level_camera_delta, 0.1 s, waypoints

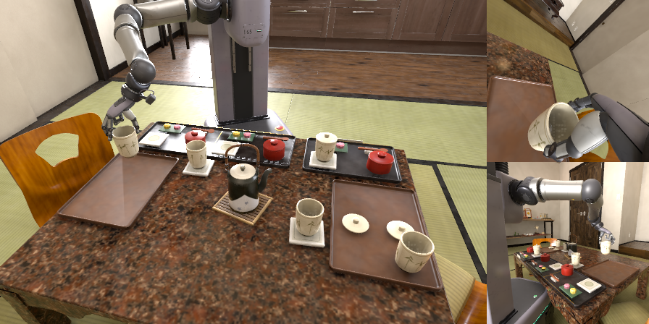R -382 469 819, -1 100 0, -92 -1 -40, 65, tips 12 1 104, 20 82 107, 5 76 105, -9 36 47. Base. Camera 996, -2 58 81, 100 3 0

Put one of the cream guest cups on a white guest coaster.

R501515590501483499485t501510501i500498501m500493499r500500500 B500500500
